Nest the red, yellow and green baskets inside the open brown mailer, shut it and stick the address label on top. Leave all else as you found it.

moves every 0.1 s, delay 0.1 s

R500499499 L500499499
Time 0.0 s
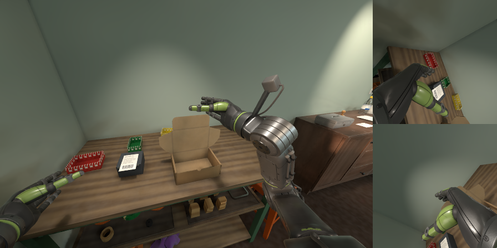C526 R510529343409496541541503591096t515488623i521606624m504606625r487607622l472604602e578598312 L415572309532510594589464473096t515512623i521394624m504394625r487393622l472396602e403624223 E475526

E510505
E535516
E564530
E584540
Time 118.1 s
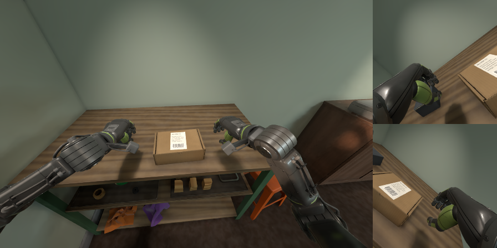C538 R533584337486590542472456585032t515524624i521570626m504570625r487570622l473572609e592608273 L443587339500587550501550413020t515471624i521436625m504436625r488434622l473432609e380587262 E500537

done
